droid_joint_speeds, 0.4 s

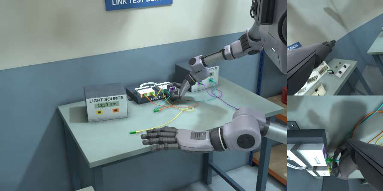R joints -11 51 66 112 -29 132, 428 -634 51, 100 -6 -8, -5 30 -95, 0, tips 16 36 109, 22 56 109, 5 44 74, -11 40 66, -27 37 60. L joints -31 6 140 12 -40 0, 385 248 226, 51 -15 -85, -85 5 -52, 29, tips 56 -104 74, 30 -143 97, 5 -153 102, -20 -145 97, -44 -122 85. Torso joints 606. Base. Camera 379 1088 789, 9 -91 -40, -100 -9 -3

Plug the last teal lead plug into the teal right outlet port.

[0.00, 0.00, 0.00, 0.00, 0.00, 0.00, 1.00, 0.007, 0.037, -0.024, -0.003, -0.034, -0.026, 0.000, 0.000, -0.008, 0.001, 0.000, -0.006, 0.001, -0.001, -0.003, 0.00, 0.00, 0.00, 0.00, 0.00, 0.00, 0.70, 0.000, 0.000, 0.000, 0.000, 0.000, 0.000, 0.000, 0.000, 0.000, 0.000, 0.000, 0.000, 0.000, 0.000, 0.000, 0.000, 0.000, 0.000, 0.000]
